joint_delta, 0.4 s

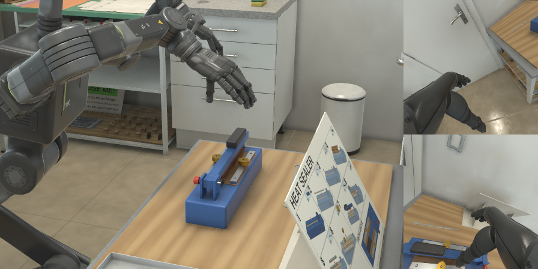R joints 137 39 -106 112 70 -79 102, 557 -137 266, 25 14 -96, 90 -40 17, 96, tips 15 -12 123, 21 106 124, 4 106 125, -13 107 122, -28 104 102. L joints 15 68 35 125 76 -101 21, 386 428 195, 0 0 -100, -100 0 0, 96, tips 15 12 123, 21 -106 124, 4 -106 125, -13 -107 122, -28 -104 102. Torso joints 174. Base. Camera 736 -1506 753, -16 91 -39, 98 17 -1

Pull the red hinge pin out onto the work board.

R535519448508636314671500t500500500i500500500m500500500r500500500l500500500 L501501500500501499501500 T499 B500500500
